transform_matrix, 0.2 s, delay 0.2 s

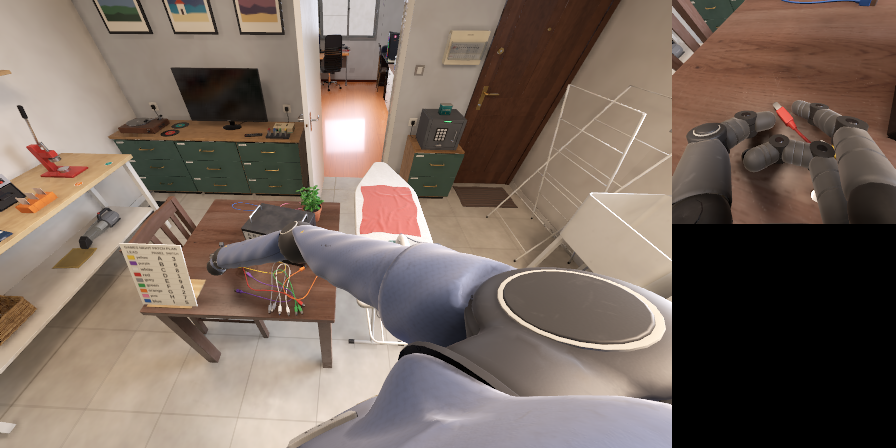R 1094 4 762, 76 -18 -62, -36 -92 -18, 0, tips 0 -22 168, 15 19 178, -15 -25 119. Base. Camera 129 -47 1732, 61 -39 -69, -54 -84 0
matrix: 0.537 -0.357 0.764 1.094 -0.360 -0.916 -0.176 0.004 0.763 -0.181 -0.620 0.762; gripper: 0.000; thumb: 0.000 -0.022 0.168; index: 0.015 0.019 0.178; middle: -0.015 -0.025 0.119
base: 0.000 0.000 0.000

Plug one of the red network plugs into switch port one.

matrix: 0.536 -0.357 0.764 1.094 -0.360 -0.916 -0.176 0.005 0.763 -0.181 -0.620 0.774
